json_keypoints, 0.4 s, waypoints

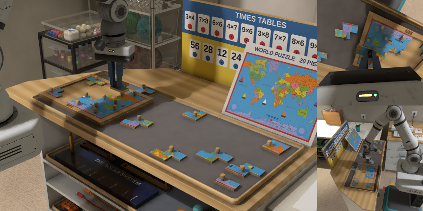R 475 -15 108, -1 0 -100, -47 88 0, 11. Base. Camera -355 -1034 667, 63 64 -44, 71 -71 0
{"arm": {"points": [476.1, -14.3, 228.4, 482.7, -28.0, 108.4, 468.3, -1.1, 108.4]}, "base": [0.0, 0.0, 0.000]}

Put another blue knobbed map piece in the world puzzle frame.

{"arm": {"points": [491.5, 137.9, 226.8, 496.9, 126.2, 106.8, 484.7, 149.7, 106.9]}}
